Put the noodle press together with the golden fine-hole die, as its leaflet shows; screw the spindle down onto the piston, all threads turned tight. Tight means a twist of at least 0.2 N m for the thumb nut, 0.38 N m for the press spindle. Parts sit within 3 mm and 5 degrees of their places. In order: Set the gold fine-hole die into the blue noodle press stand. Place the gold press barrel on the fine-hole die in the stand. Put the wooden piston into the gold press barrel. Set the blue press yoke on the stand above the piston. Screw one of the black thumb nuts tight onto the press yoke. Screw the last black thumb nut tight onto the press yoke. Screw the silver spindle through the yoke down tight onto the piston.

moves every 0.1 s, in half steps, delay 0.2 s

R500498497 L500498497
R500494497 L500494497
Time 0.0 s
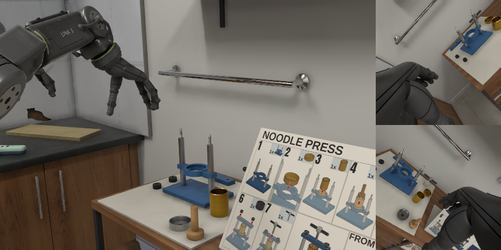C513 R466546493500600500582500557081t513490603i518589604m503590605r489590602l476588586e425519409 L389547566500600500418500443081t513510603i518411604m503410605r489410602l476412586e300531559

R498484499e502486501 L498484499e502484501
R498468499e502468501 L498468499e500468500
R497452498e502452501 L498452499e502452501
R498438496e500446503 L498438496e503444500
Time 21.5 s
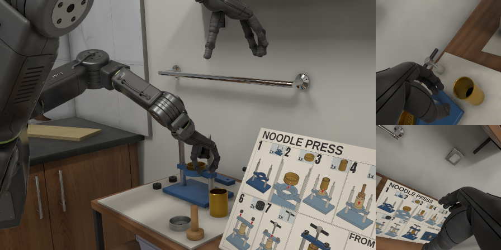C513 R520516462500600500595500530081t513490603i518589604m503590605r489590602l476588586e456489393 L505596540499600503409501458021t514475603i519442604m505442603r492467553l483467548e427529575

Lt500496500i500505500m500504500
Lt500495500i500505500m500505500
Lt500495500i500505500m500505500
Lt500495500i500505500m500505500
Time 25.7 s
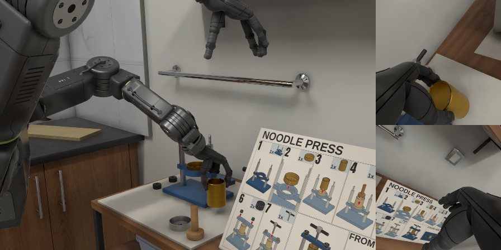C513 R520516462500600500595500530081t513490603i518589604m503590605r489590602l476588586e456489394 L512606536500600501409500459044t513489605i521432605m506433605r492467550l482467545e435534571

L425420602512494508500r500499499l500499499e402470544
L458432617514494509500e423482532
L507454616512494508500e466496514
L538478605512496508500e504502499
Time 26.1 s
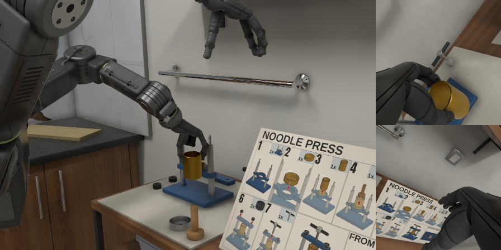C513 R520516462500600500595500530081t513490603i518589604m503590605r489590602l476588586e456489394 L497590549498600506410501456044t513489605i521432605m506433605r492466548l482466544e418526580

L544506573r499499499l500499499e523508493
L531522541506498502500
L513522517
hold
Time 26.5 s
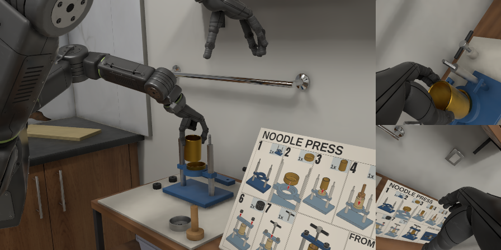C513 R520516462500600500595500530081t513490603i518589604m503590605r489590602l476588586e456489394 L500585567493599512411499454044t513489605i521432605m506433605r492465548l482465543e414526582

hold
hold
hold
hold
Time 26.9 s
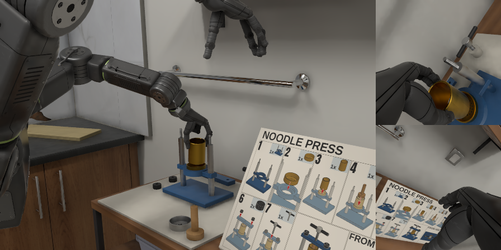C513 R520516462500600500595500530081t513490603i518589604m503590605r489590602l476588586e456489394 L502588569493599513411500454044t513489605i521432605m506433605r491465547l482464543e416528582

L499500497502500501500
L497504497501500503500
L497506497
L497506495
L501504492
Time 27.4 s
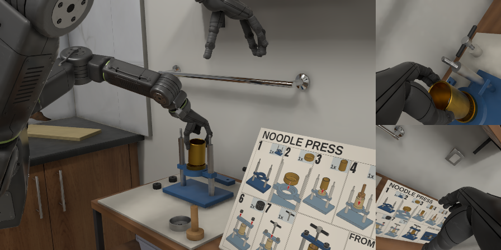C513 R520516462500600500595500530081t513490603i518589604m503590605r489590602l476588586e456489394 L502589569492599514411499454044t513489605i521432605m506433605r491465547l482464543e416528581

L501502490
L500504494498500499500
L498506499495500496500
L496508505491500495500
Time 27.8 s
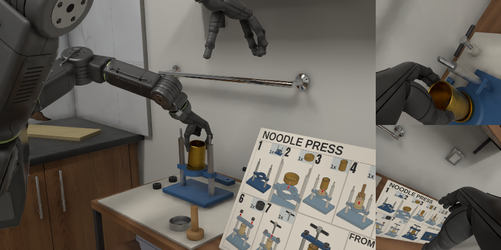C513 R520516462500600500595500530081t513490603i518589604m503590605r489590602l476588586e456489394 L502590568492599514411499453044t513489605i521432605m506433605r491465547l482464543e417528581

L494506506489500494500
L491506508487500494500
L491508508488500492500
L491508508486500491500
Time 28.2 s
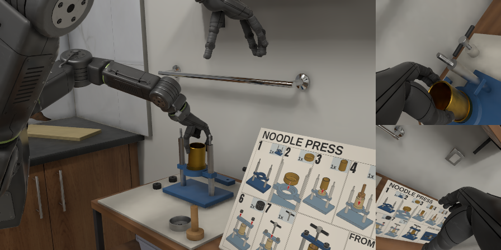C513 R520516462500600500595500530081t513490603i518589604m503590605r489590602l476588586e456489394 L502592569494599509411499454044t513489605i521432605m506433605r491465547l482464543e415530582

L491506508488500492500
hold
hold
L499498497
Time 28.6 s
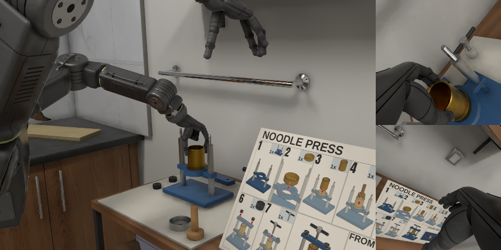C513 R520516462500600500595500530081t513490603i518589604m503590605r489590602l476588586e456489394 L501593570499600501411499454044t513489605i521432605m506433605r491465547l482464543e411533585

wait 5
L499500497
hold
hold
L499500497500498500500t502484498i499508500m500507499r500499500
Lt500497500i500501500m500501500r500499500
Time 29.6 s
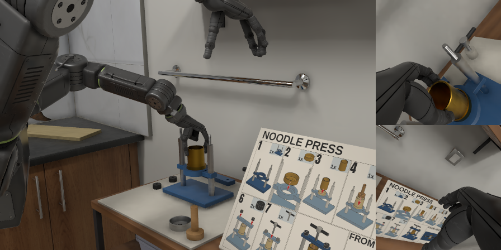C513 R520516462500600500595500530081t513490603i518589604m503590605r489590602l476588586e456489394 L501594570499600500411499454044t513489605i521432605m506433605r491465547l482464543e411533585

Lt500501500i500499500m500499500r500501500
L498498499500502500500t500501500i500499500m500499500r500501500
L496480499t500502500i500498500m500498500
L495458496t500502500i500498500m500498500e495480496
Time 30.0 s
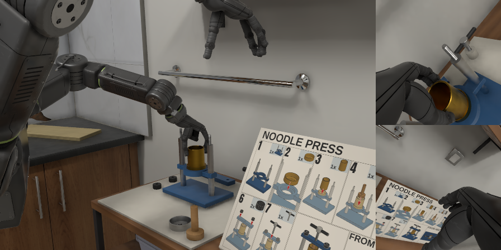C513 R520516462500600500595500530081t513490603i518589604m503590605r489590602l476588586e456489394 L501594570499600500412499453047t513491605i521431605m506431605r491465547l482464543e411533585

L488438484t500507500i500493500m500493500r500500502l500501502
L479436466t500505500i499495500m500495500r500501505l500501503
L466454428r500501504
L456482394l501501504
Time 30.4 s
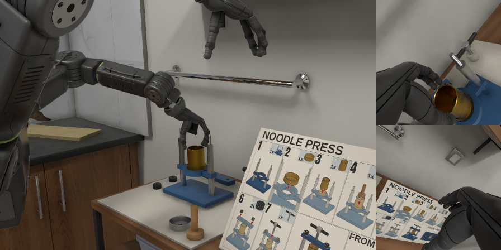C513 R520516462500600500595500530081t513490603i518589604m503590605r489590602l476588586e456489394 L500585568499600500411499454058t513496605i520425605m506426605r491466549l481465544e409529585

L465510365500502500500r500500502e536478478
L480528351l500500502e568478463
L501542347500504500500r500500502l500500501e595480446
L513546347r500500502l500500501e612490433
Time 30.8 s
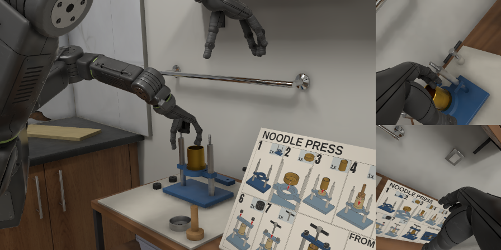C513 R520516462500600500595500530081t513490603i518589604m503590605r489590602l476588586e456489394 L494585548500600501411500454060t513497605i520425605m506425605r491466553l482466548e413525582

L520548347498506499500e615498423
L519546349498506499500r500500502e611492408
L515546354498506499500e602490398
L510546369498506499500l500501501e589498400
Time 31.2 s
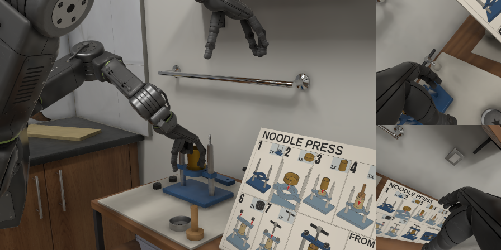C513 R520516462500600500595500530081t513490603i518589604m503590605r489590602l476588586e456489394 L497593522500600501410500457060t513497605i520425605m506425605r492466555l482466549e432524569

L506544403e566512425
L502540440e542520453
L500528473
Ll501500500
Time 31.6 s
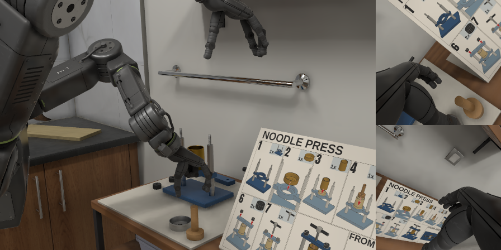C513 R520516462500600500595500530081t513490603i518589604m503590605r489590602l476588586e456489394 L498601503499600501409500459060t513497605i520425605m506425605r492466556l482467550e445524554

hold
hold
hold
hold
hold
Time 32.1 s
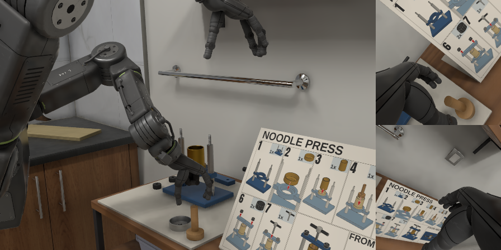C513 R520516462500600500595500530081t513490603i518589604m503590605r489590602l476588586e456489394 L498603502500600500409500459060t513497605i520425605m506425605r492466556l482467550e446525553

L499498504
hold
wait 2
L498514499t500498500i500503500m500503500
L500528500t500493500i500508500m500508500
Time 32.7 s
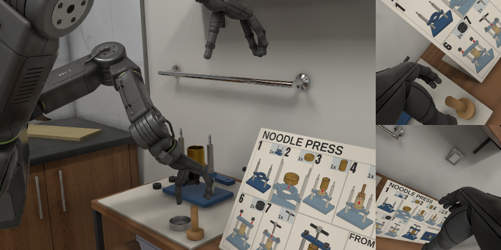C513 R520516462500600500595500530081t513490603i518589604m503590605r489590602l476588586e456489394 L499603502500600500409500459060t513497605i520425605m506425605r492466556l482467550e446525553

L500534500t500489500i500512500m500512500
L499528502501502498500t500489500i500512500m500512500
L497518501t500490500i500512500m500512500
Lt500490500i500512500m500512500
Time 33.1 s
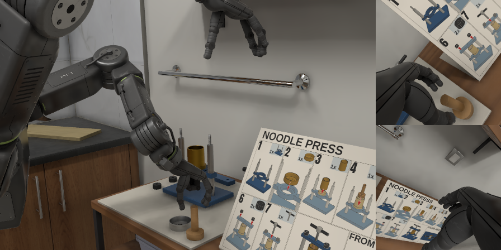C513 R520516462500600500595500530081t513490603i518589604m503590605r489590602l476588586e456489394 L499608502500600500409500459039t513488605i520436605m506437605r492466556l482467550e447529553

Lt500490500i500512500m500512500
Lt500489500i500506500m500505500
Lt500496500i500502500
Lt500495498i500503499m499503499r500500499
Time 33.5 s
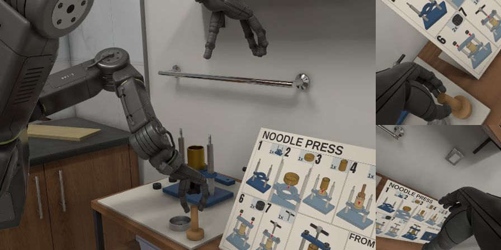C513 R520516462500600500595500530081t513490603i518589604m503590605r489590602l476588586e456489394 L499609502500600500408500460016t513477605i520449606m506449605r492466556l482467550e447529553

Lt501491496i499507497m499507497r500500498l500500498
Lt501487495i499509497m499509496r500500497
L498494499m500507497
L497486501t501487496r500500498l501500498
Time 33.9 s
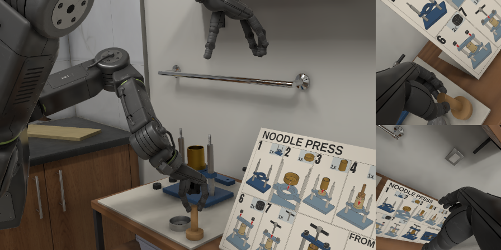C513 R520516462500600500595500530081t513490603i518589604m503590605r489590602l476588586e456489394 L499609502500600500408500460011t513474604i520451605m505451605r492466554l482467549e447529553

L498464506i498507498r500500498
L498440518r500500498l501500498e477464514
L499418548504498501500r500500498l500500498e457450530
L500408580505496504500e439448548
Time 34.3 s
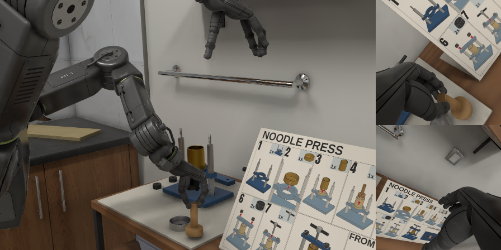C513 R520516462500600500595500530081t513490603i518589604m503590605r489590602l476588586e456489394 L499606503500600500409500460011t513474604i520451605m505451605r492467552l483467547e447528554

L498406604507496504500r500500498l500500498e426456560
L498410619507496504500e420468565
L494414624507496504500e417474562
L492416623507496504500r500499499l500499499e417480555
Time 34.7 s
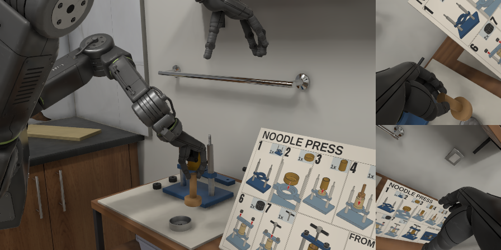C513 R520516462500600500595500530081t513490603i518589604m503590605r489590602l476588586e456489394 L499588519499600504409500458011t513474604i520451605m505451605r492467549l482467544e434518564

L492416623510496503500e422484548
L496418625510496503500e430492541
L501426628509496505500e441498534
L509438631509496505500r500499499l500499500e454504527
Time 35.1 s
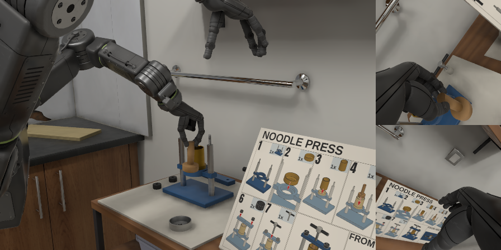C513 R520516462500600500595500530081t513490603i518589604m503590605r489590602l476588586e456489394 L498574541496600508410500456011t513474604i520451605m505451605r492466548l482466543e420515573

L515460624509498505500e472512521
L517482610508498502500e487514515
L515508576506498502500
L509522543
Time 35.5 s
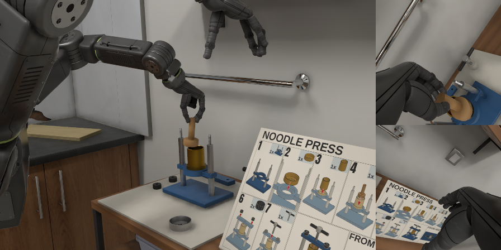C513 R520516462500600500595500530081t513490603i518589604m503590605r489590602l476588586e456489394 L500566560494599511411499455011t513474604i520451605m505451605r492465548l482465543e414516577

L503522516t500487496r499499499
hold
L498502499503500499500
L499500497
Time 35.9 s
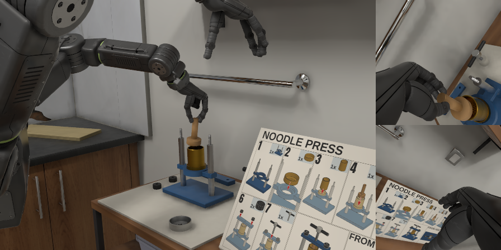C513 R520516462500600500595500530081t513490603i518589604m503590605r489590602l476588586e456489394 L502569569493599513411499454011t513474604i520451605m505451605r491465547l482465543e413519579

hold
hold
L499502497501500498500
L497506495500500494500
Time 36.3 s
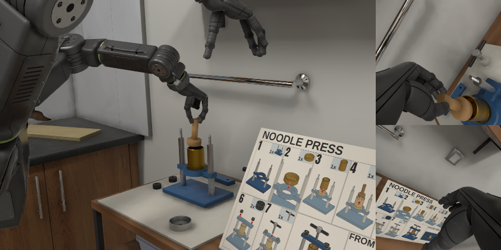C513 R520516462500600500595500530081t513490603i518589604m503590605r489590602l476588586e456489394 L502569569493599514411500454011t512474604i520451605m505451605r491464547l482465543e413519579

L497510495
L497508495
L500506494
L503504490
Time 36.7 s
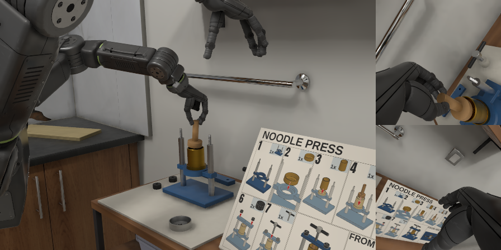C513 R520516462500600500595500530081t513490603i518589604m503590605r489590602l476588586e456489394 L502571568496599514411503454011t512474604i520451605m505451605r491464547l482465543e413520579

L502504492498500499500
L499506497497500497500
L495508503493500496500
L493508508491500495500
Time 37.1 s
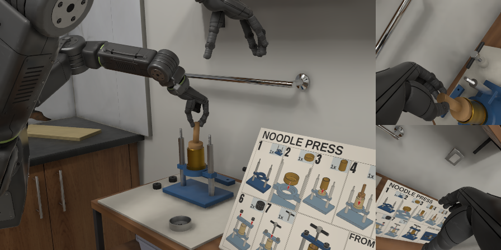C513 R520516462500600500595500530081t513490603i518589604m503590605r489590602l476588586e456489394 L503572567496599513411503454011t512474604i520451605m505451605r491464547l482465543e413520579

L493506510489500494500
L492506512488500492500
L491506510488500492500
L490506512488500492500
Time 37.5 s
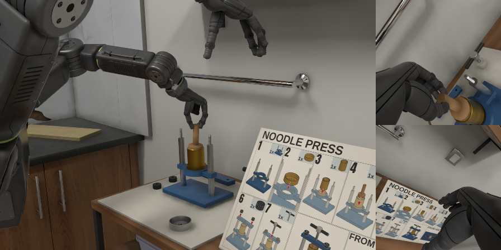C513 R520516462500600500595500530081t513490603i518589604m503590605r489590602l476588586e456489394 L502574568499600508411503454011t512474604i520451605m505451605r491464547l482465543e412522581

L493504508489500494500
hold
L497500501t501488496i499508497
hold
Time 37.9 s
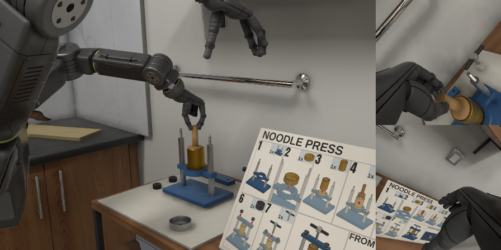C513 R520516462500600500595500530081t513490603i518589604m503590605r489590602l476588586e456489394 L501575570503600501412503453011t512474604i520451605m505451605r491464547l482465543e407525584

hold
hold
hold
L497498495
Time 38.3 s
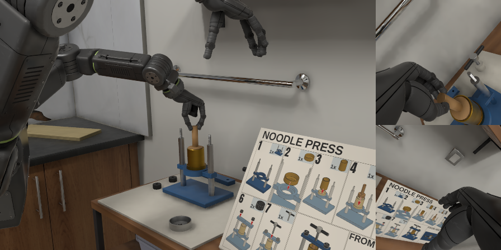C513 R520516462500600500595500530081t513490603i518589604m503590605r489590602l476588586e456489394 L501575570503600500412503453010t512474604i520452605m505451605r491464547l482465543e407525584

hold
hold
hold
L499512497
L499526497
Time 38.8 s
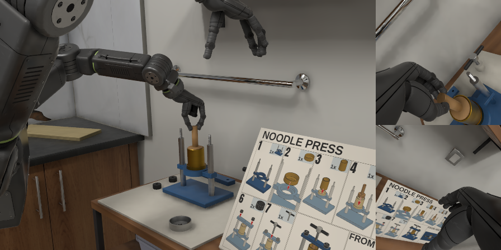C513 R520516462500600500595500530081t513490603i518589604m503590605r489590602l476588586e456489394 L501575570503600500412503453010t512474604i520452605m505451605r491464547l482465543e407525584

L498542499
L498550499
L498550499t502487497i498508497e508530507
L499542497
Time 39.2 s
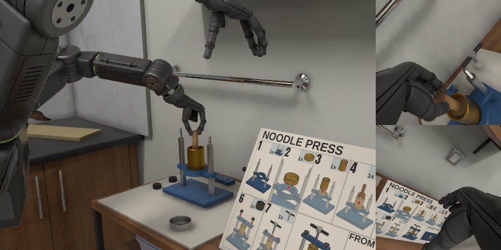C513 R520516462500600500595500530081t513490603i518589604m503590605r489590602l476588586e456489394 L501580570503600500412503453010t512474604i520452605m505451605r491464547l482465543e408527584

L499530497
L498520499
hold
L498504499
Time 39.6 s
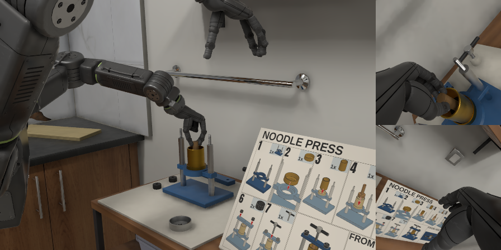C513 R520516462500600500595500530081t513490603i518589604m503590605r489590602l476588586e456489394 L501587570503600500412503453011t513475604i520452605m505452605r491464547l482465543e409531585

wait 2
Lt501490497i498506498m500505498
L499502497500498500500t500497499i499502499m500502499
Lt500501500i500499500m500499500
L498498499500500500500t500501500i501499500
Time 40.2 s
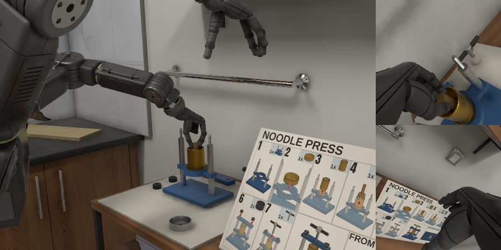C513 R520516462500600500595500530081t513490603i518589604m503590605r489590602l476588586e456489394 L501588570503600500412503453011t513475604i520451605m505451605r491464547l482465543e409531586

L497478501t500502500i500498500m500498500
L500456506t500502500i500498500m500497500
L509446526496498499500t500505500i500493500m500493500r500501501l500500501
L520456550494496500500t500510500i500488500m500488500r500502503l500501503
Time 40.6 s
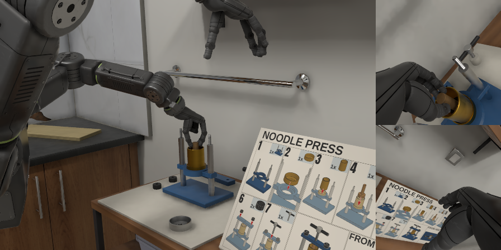C513 R520516462500600500595500530081t513490603i518589604m503590605r489590602l476588586e456489394 L502585570503600500412503453016t512477604i520449605m505449605r491464547l482465543e408531585

L534492578488492498500t500514500i500484500m500484500r500501505
L540530597487490496500t500512500i500485500m500485500l501502503
L540570599483488493500r500500502l501501503e527540500
L534596591482486490500r500500502e532548500
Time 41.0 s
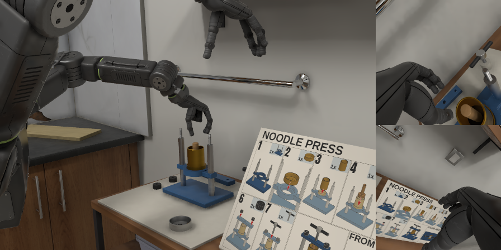C513 R520516462500600500595500530081t513490603i518589604m503590605r489590602l476588586e456489394 L507582582504600494413500450045t512490605i520433605m505433605r491466551l482466546e410532585

L530610583483484488500l500501502
L526614577483484486500r500500502l500500502
L524614571487486488500
L520612561489490488500r500500502
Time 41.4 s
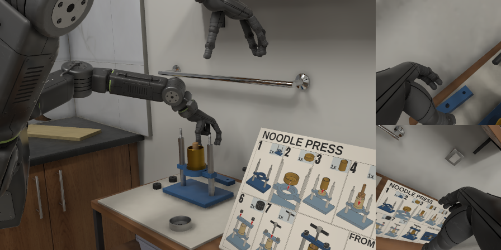C513 R520516462500600500595500530081t513490603i518589604m503590605r489590602l476588586e456489394 L512597595509598485417499444052t512493605i520428605m505428605r491466553l482468549e414538585

L514594540494492492500
L505574523
L500542506
hold
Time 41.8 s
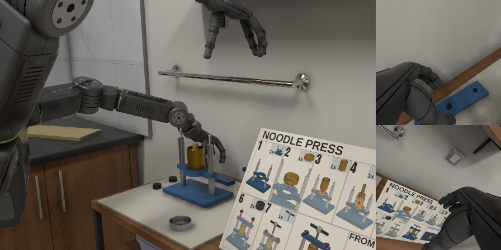C513 R520516462500600500595500530081t513490603i518589604m503590605r489590602l476588586e456489394 L516615605515597479421499439053t512494605i520428605m505428605r491466555l482467550e420550584

hold
L499500497
hold
hold
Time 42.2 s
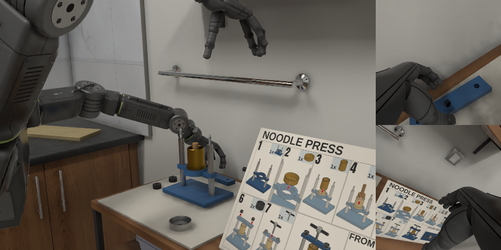C513 R520516462500600500595500530081t513490603i518589604m503590605r489590602l476588586e456489394 L516619605516597480421500439053t512494605i520428605m505428605r491466555l482467550e421553583

L499512496t500497500i500503500m500503500
L497524495t500495500i500505500m500505500e514510494
L497532495i500505500
L499530497t500495500i500505500m500505500
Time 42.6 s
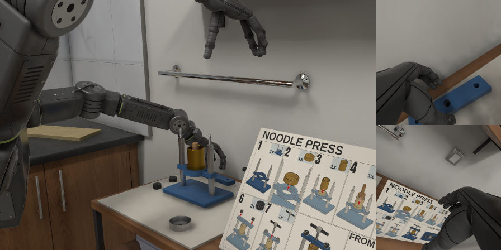C513 R520516462500600500595500530081t513490603i518589604m503590605r489590602l476588586e456489394 L516620605516597480421500439050t512492605i520430605m505430605r491466555l482467550e421554583

L499520497t500496500i500505500m500505500
L499510497t500496500i500505500
Lt500496500i500505500m500504500
Lt500496500i500505500m500504500
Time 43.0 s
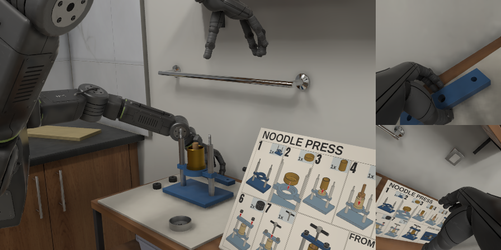C513 R520516462500600500595500530081t513490603i518589604m503590605r489590602l476588586e456489393 L516625605516597479421500439038t512487605i520436605m505436605r491466555l482467550e423556582

Lt500496500i500505500
Lt500496500i500503500m500505500
Lt501500500i500499500
Lm500505500
Lm500505500
hold
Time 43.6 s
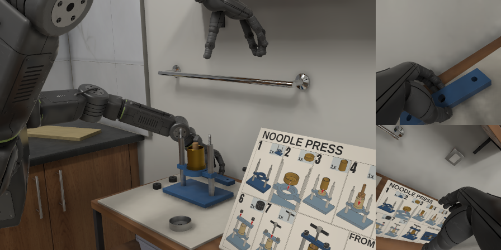C513 R520516462500600500595500530081t513490603i518589604m503590605r489590602l476588586e456489393 L516625605516597480421500439031t513483605i520440606m506440605r491466555l482467550e423556582

Lm499503500
L497500497t500487498i499506499m499506498r500500499l501500499
L497496497t502475493i498512497m499511496r500500497l501500498
L497488497t503467487i498516495m499516493
L497464495t503469488i498516495m499516493l501500498
L495434490t503472490m499516494r500500498l501500498
L488396473t503469488i498517495m500517493r500500498
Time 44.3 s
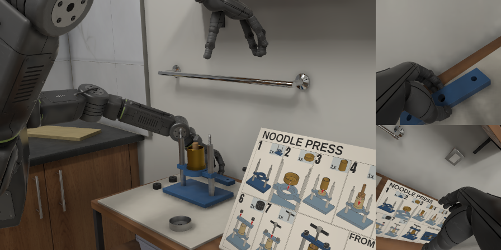C513 R520516462500600500595500530081t513490603i518589604m503590605r489590602l476588586e456489393 L516625605516597480421500439026t513480604i520441605m505441605r491466553l482467548e422555582

L480370458500498500500m500517493r500500498l500500498e458430518
L475358440500496500500r500500498l500500498e455422515
L474358431500494500500r500500498e457426509
L473360426500494500500e463434505
